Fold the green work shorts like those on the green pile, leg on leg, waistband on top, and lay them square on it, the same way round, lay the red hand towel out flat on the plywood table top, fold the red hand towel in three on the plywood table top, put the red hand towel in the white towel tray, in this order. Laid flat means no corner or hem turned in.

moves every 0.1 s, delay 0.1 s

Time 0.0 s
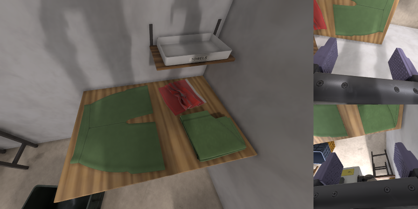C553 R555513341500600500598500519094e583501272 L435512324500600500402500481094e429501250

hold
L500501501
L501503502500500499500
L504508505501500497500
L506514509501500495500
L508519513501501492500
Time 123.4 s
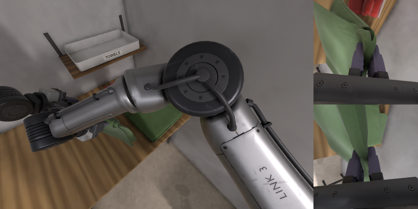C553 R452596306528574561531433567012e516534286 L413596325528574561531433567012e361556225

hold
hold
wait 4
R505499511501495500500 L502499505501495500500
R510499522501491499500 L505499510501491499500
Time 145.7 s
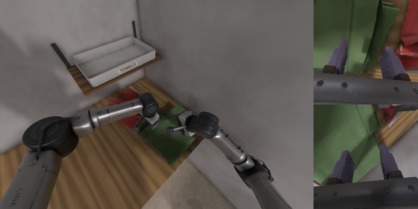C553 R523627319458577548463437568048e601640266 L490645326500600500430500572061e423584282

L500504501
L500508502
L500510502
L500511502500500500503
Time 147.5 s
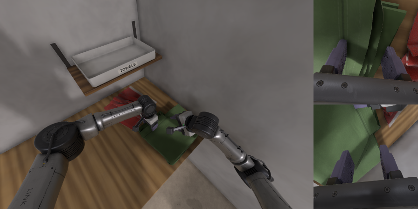C553 R523627319458577548463437568048e601640266 L490654328508599491431512572064e425592281

L499502500498499499492
L501501499e501497501
L501500497501500501485
L502500497
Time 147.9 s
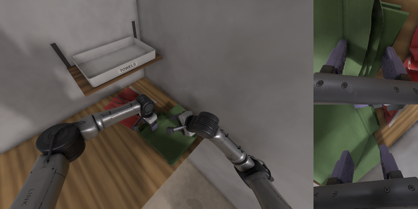C553 R523627319458577548463437568048e601640266 L490654328510599488431516571063e425591281

L503501496500500500479
L504501496
L503500496500500500472
L503500497
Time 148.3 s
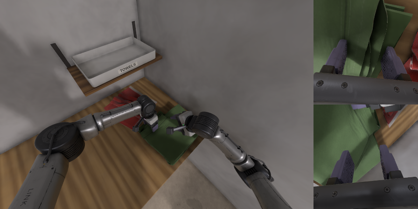C553 R523627319458577548463437568048e601640266 L491654327510599489431515571063e425591281

L503500497500500500467
L503500497
L502500497500500500490
L502500498500500501490
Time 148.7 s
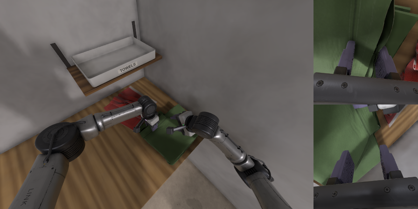C553 R523627319458577548463437568048e601640266 L493654325510599489431515571030e425591281

L502501497500500501490
L502501497500500500490
L503501496500500500490
L503500497500500500490
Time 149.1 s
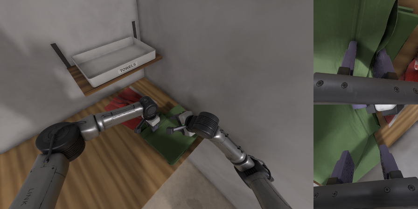C553 R523627319458577548463437568048e601640266 L494654324510599489431515571024e425591281

L502500498500500500490
L502501498500500500491
L501501498500500500490
L501501499500500500493
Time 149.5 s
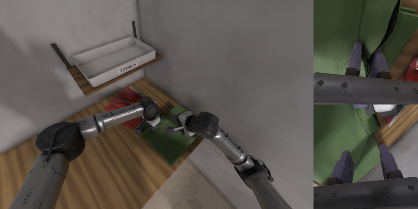C553 R523627319458577548463437568048e601640266 L494653324510599489431515571011e425591281

L501502499500500500495
L501502499500500500494
L501502499500500500495
hold
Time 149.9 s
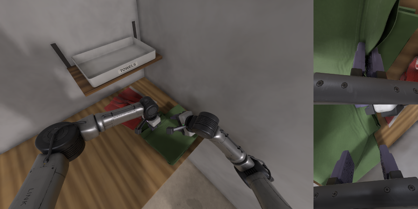C553 R523627319458577548463437568048e601640266 L494653324510599489431515571007e425591281

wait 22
L500504499
hold
hold
L500501500499500499500
L500498500497500498500
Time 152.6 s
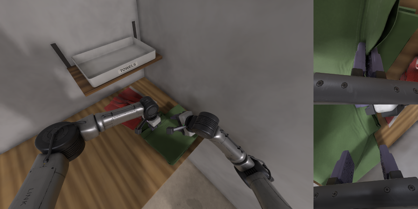C553 R523627319458577548463437568048e601640266 L494653323510599489431515571006e425591281

L500497500497500497500
L499495501497501497500
L498495502497500497500
L498497502497500497500
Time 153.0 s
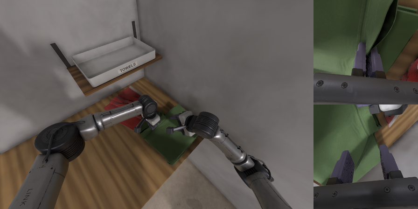C553 R523627319458577548463437568048e601640266 L494651324514598484432521570006e425591281

L498498502496500497500
L498499502496500497500
L497500503496500496500
L496500504496500496500
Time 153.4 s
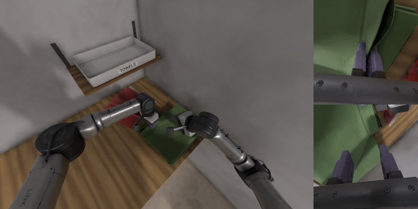C553 R523627319458577548463437568048e601640266 L493650325518596479433528569006e424593281

L495500505496500496500
L496500505496500496500
L495500506496500497500
L494500507496500497500
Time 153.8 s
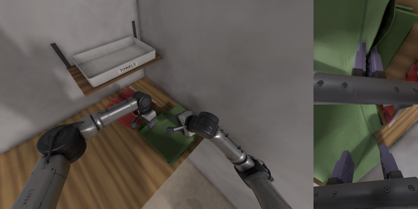C553 R523627319458577548463437568048e601640266 L491650327524593473435536567006e425594280

L493500507496500496500
L493500507496500496500
L495500505497500498500
hold
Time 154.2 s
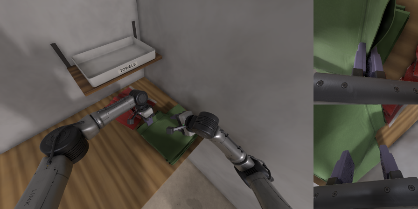C553 R523627319458577548463437568048e601640266 L489650330529590467437544564006e427596280

hold
hold
hold
hold
hold
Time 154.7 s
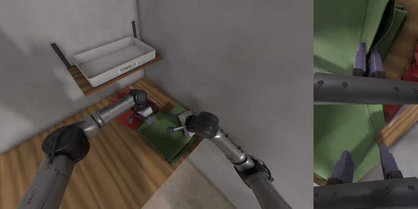C553 R523627319458577548463437568048e601640266 L488650330529590467437544564006e427596280

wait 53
L498500502501500501510
L497501503503500503514
L497501503504500503500
L497502502503500503524
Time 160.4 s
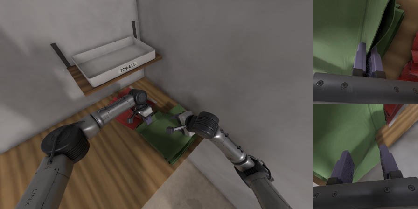C553 R523627319458577548463437568048e601640266 L488650331526592470436539566011e426595281

L497502503503500503500
L498502503503500503520
L497502503504500503500
L497502503504500503500
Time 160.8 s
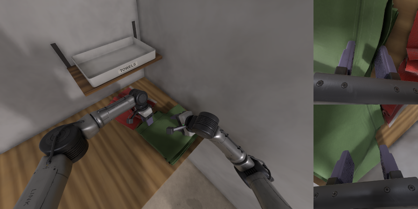C553 R523627319458577548463437568048e601640266 L486652332521595476434532568040e426594281

L496502504505500504500e498493501
L496503504506500505500
L496503505507500506500
L496504505507500506500
